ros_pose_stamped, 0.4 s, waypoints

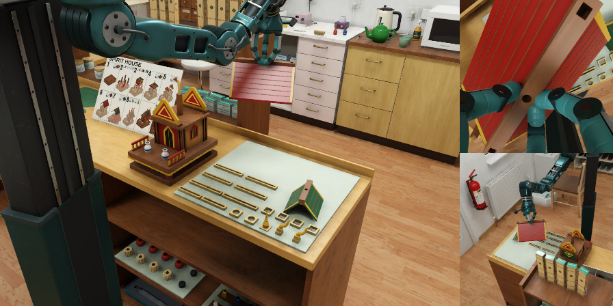R 255 590 1256, -5 -3 -100, 23 -97 1, 10, tips 0 -26 152, 6 3 151, -6 3 151. Base. Camera 541 -630 1627, -27 83 -50, 95 32 2
pose: {position: {x: 0.2548, y: 0.5904, z: 1.2562}, orientation: {x: 0.993, y: 0.114, z: -0.025, w: 0.010}}
gripper: {position: 0.0096}
thumb: {thumb_x: 0.0000, thumb_y: -0.0261, thumb_z: 0.1520}
index: {index_x: 0.0057, index_y: 0.0033, index_z: 0.1512}
middle: {middle_x: -0.0058, middle_y: 0.0033, middle_z: 0.1514}
base: {forward: 0.0000, left: 0.0000, turn_left: 0.000}

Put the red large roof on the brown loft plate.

pose: {position: {x: 0.1337, y: 0.5875, z: 1.2900}, orientation: {x: 0.943, y: 0.331, z: -0.027, w: -0.003}}
gripper: {position: 0.0090}
thumb: {thumb_x: 0.0000, thumb_y: -0.0094, thumb_z: 0.1445}
index: {index_x: -0.0126, index_y: -0.0073, index_z: 0.1376}
middle: {middle_x: 0.0128, middle_y: -0.0074, middle_z: 0.1377}
base: {forward: -0.0001, left: 0.0000, turn_left: 0.000}
